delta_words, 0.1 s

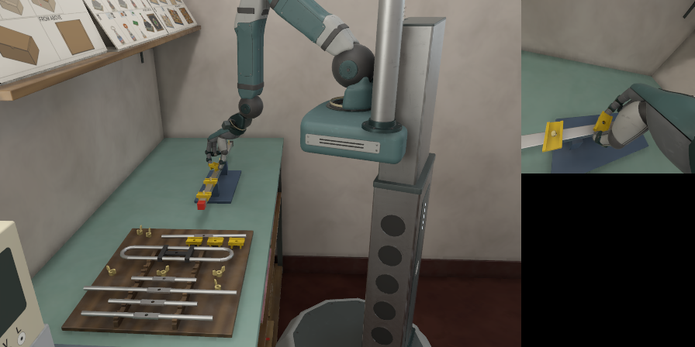R -166 518 1328, -17 97 -20, -71 2 71, 22, tips 15 21 124, 16 71 126, 6 45 62. Base. Camera 623, -1 39 92, 100 3 0

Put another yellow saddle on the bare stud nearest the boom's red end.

R down 9 close 15t501508499i501492499m500500500 B500500500
